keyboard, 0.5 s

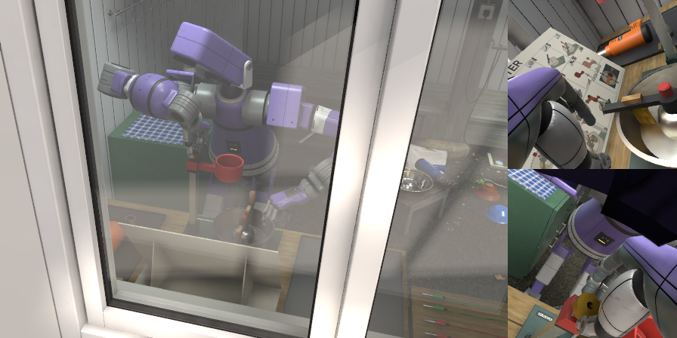R -145 768 1364, -2 100 0, 28 0 96, 23, tips 15 27 124, 24 65 126, 6 65 125, -10 41 57. L 101 929 1239, -25 97 -7, 92 26 29, 23, tips 15 -20 124, 15 -73 125, 7 -44 74, -10 -40 66. Base. Camera 1087, 2 51 86, 100 -5 0

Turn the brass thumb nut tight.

R> w1 k1 e56 x15 ring 0 2 -2
